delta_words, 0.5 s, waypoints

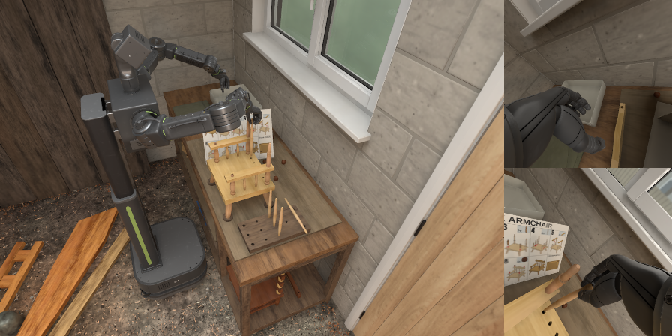R 15 838 1241, 0 100 0, 73 0 68, 3, tips 14 32 105, 18 49 106, 4 45 105, -11 42 103, -23 44 91. L -143 885 1654, 14 98 -16, -38 -10 -92, 52, tips 13 -7 104, 17 -72 105, 3 -72 105, -10 -72 102, -23 -74 92. Base. Camera 1243, 1 68 73, 100 -2 0

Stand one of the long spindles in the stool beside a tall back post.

R right 1 down 14 near 5 tipaway 0 close 3t501504499i499497499m500499500r500500500l500500500 L right 0 open 1t500500500i500500500m500500500r500500500 B500500500
